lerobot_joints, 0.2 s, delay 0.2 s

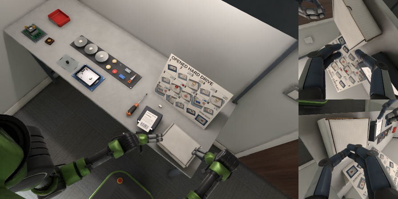R joints 5 10 87 2 -96 -92, 527 -159 977, 3 67 -74, 4 74 67, 0, tips 0 -4 144, 12 5 146, -12 4 146. L joints -21 -19 109 -7 -64 -27, 466 53 981, 71 -52 -48, -15 55 -82, 33, tips 0 26 145, 12 -25 147, -12 -25 147. Torso joints 813. Base. Camera 205 -35 2034, 35 23 -91, 62 -78 5
{"right_j1.pos": 4.7, "right_j2.pos": 9.6, "right_j3.pos": 86.5, "right_j4.pos": 2.4, "right_j5.pos": -96.3, "right_j6.pos": -91.9, "right_grip.pos": 0, "right_thumb_x.pos": 0.0, "right_thumb_y.pos": -3.6, "right_thumb_z.pos": 144.3, "right_index_x.pos": 11.5, "right_index_y.pos": 5.4, "right_index_z.pos": 145.9, "right_middle_x.pos": -11.5, "right_middle_y.pos": 3.8, "right_middle_z.pos": 146.4, "left_j1.pos": -20.9, "left_j2.pos": -19.2, "left_j3.pos": 108.6, "left_j4.pos": -7.3, "left_j5.pos": -63.9, "left_j6.pos": -27.1, "left_grip.pos": 26, "left_thumb_x.pos": 0.0, "left_thumb_y.pos": 25.5, "left_thumb_z.pos": 145.2, "left_index_x.pos": 11.5, "left_index_y.pos": -25.0, "left_index_z.pos": 146.6, "left_middle_x.pos": -11.5, "left_middle_y.pos": -25.0, "left_middle_z.pos": 146.6, "t1.pos": 812.8, "forward.pos": 0.0, "left.pos": 0.0, "turn_left.pos": 0.0}

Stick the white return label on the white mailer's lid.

{"right_j1.pos": 4.6, "right_j2.pos": 9.7, "right_j3.pos": 86.3, "right_j4.pos": 2.2, "right_j5.pos": -96.2, "right_j6.pos": -91.8, "right_grip.pos": 0, "right_thumb_x.pos": 0.0, "right_thumb_y.pos": -3.2, "right_thumb_z.pos": 144.0, "right_index_x.pos": 11.5, "right_index_y.pos": 5.7, "right_index_z.pos": 146.0, "right_middle_x.pos": -11.5, "right_middle_y.pos": 2.5, "right_middle_z.pos": 145.8, "left_j1.pos": -23.1, "left_j2.pos": -24.1, "left_j3.pos": 108.6, "left_j4.pos": -8.3, "left_j5.pos": -64.4, "left_j6.pos": 5.9, "left_grip.pos": 27, "left_thumb_x.pos": 0.0, "left_thumb_y.pos": 25.8, "left_thumb_z.pos": 145.3, "left_index_x.pos": 11.5, "left_index_y.pos": -25.4, "left_index_z.pos": 146.7, "left_middle_x.pos": -11.5, "left_middle_y.pos": -25.4, "left_middle_z.pos": 146.7, "t1.pos": 812.8, "forward.pos": -0.1, "left.pos": -0.1, "turn_left.pos": 0.0}
